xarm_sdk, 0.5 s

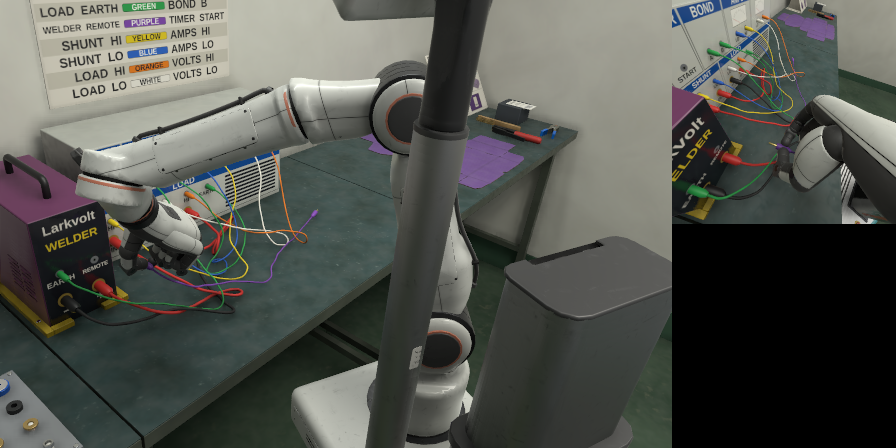R 431 368 137, 28 26 -92, 35 -92 -16, 0, tips 25 53 154, 26 78 156, 9 64 88, -15 61 79, -31 60 72. Base. Camera -440 486 717, 75 -44 -49, -47 -88 8
arm.set_servo_cartesian([431.4, 368.2, 137.3, -170.4, -20.6, 17.4])
arm.set_gripper_position(0)
arm.move_thumb(24.9, 53.3, 154.0)
arm.move_index(26.2, 77.6, 156.1)
arm.move_middle(9.4, 64.3, 88.4)
arm.move_ring(-14.6, 61.1, 79.5)
arm.move_little(-31.3, 59.6, 71.8)
base.move(0.0, 0.0, 0.0)

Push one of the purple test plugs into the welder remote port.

arm.set_servo_cartesian([432.3, 406.7, 107.3, -169.0, -21.3, 19.8])
arm.move_thumb(27.8, 76.2, 141.0)
arm.move_index(31.2, 55.7, 142.1)
arm.move_middle(9.4, 64.4, 88.5)
arm.move_ring(-14.9, 61.5, 79.4)
arm.move_little(-30.6, 59.4, 71.4)
